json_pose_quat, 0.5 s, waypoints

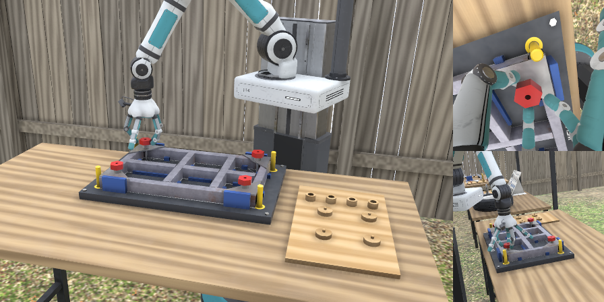R 420 -301 75, -1 1 -100, -66 75 1, 50, tips 0 -33 146, 113 -37 129, 19 27 147, -19 27 147, -113 -37 129. Base. Camera 1450 797 597, -76 -55 -35, -59 81 2
{"arm": {"position": [0.420, -0.301, 0.075], "rotation": [0.003, 0.355, -0.935, -0.005], "gripper": 0.050, "thumb": [0.000, -0.033, 0.146], "index": [0.113, -0.037, 0.129], "middle": [0.019, 0.027, 0.147], "ring": [-0.019, 0.027, 0.147], "little": [-0.113, -0.037, 0.129]}, "base": [0.000, 0.000, 0.000]}

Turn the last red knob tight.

{"arm": {"position": [0.419, -0.301, 0.075], "rotation": [0.000, 0.320, -0.947, -0.003], "gripper": 0.036, "thumb": [0.000, -0.026, 0.146], "middle": [0.015, 0.021, 0.147], "ring": [-0.015, 0.020, 0.147]}}
